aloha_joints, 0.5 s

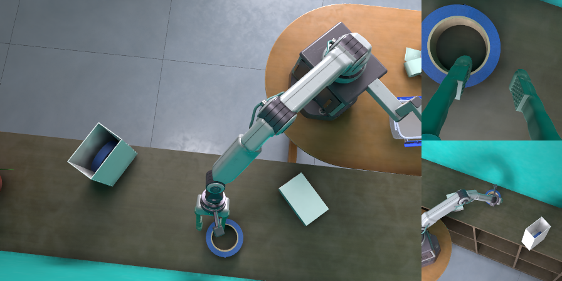R joints -5 63 77 51 25 95, 580 118 67, 36 35 -86, 71 -70 1, 46. Camera 570 107 1200, -13 -16 -98, -78 63 0
[-0.083, 1.106, 1.336, 0.892, 0.428, 1.658, 0.46]

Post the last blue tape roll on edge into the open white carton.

[-0.108, 1.258, 1.145, 0.840, 0.447, 1.744, 0.46]
